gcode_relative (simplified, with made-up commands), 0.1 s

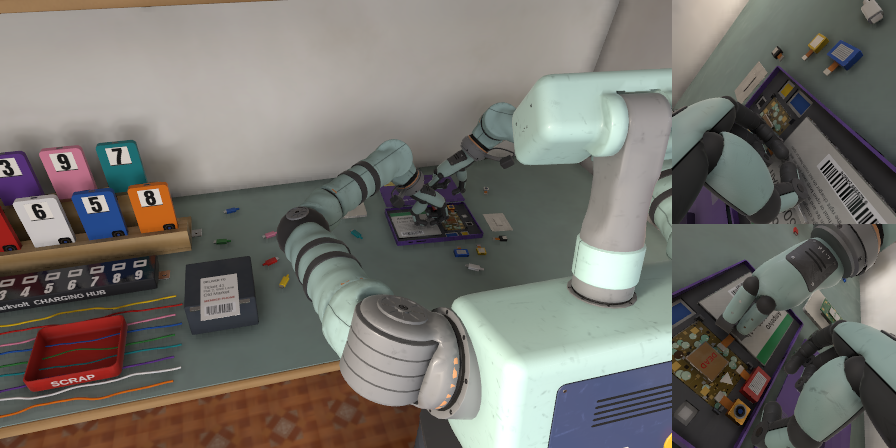R 636 -87 40, 0 0 -100, 7 100 0, 18, tips 14 18 90, 14 61 91, 5 36 63. L 579 -27 4, 0 -1 -100, 13 99 -1, 0, tips 15 -30 89, 16 -48 90, 6 -37 61. Base. Camera -176 375 683, 75 -18 -63, -23 -97 1

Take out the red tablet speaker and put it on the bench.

T1 G91 G1 X0.0 Y0.0 Z0.0 A0.0 B0.0 C0.0 S18.5
T2 G91 G1 X0.0 Y0.0 Z0.0 A0.0 B0.0 C0.0 S1.9
